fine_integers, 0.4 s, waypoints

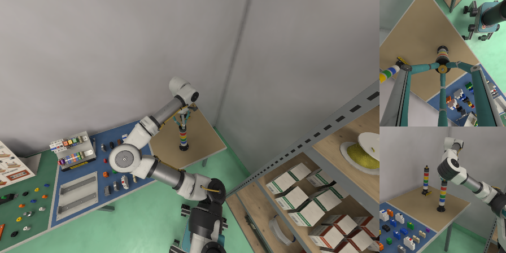R 313 -543 300, 0 0 -100, 51 86 0, 20, tips 0 -16 198, 14 8 199, -15 9 199. Base. Head -74 53. Camera 130 -77 948, 17 -58 -80, -96 -28 0
31306,-54293,29951,-8266,-30287,11,2038,0,-1648,19833,1398,828,19907,-1453,890,19873,0,0,0,-12876,9234

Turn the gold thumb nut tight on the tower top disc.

31306,-54293,29951,-21527,-22830,-10,599,0,-797,19556,134,51,19453,-327,-39,19441,12,-8,-2,-12867,9234
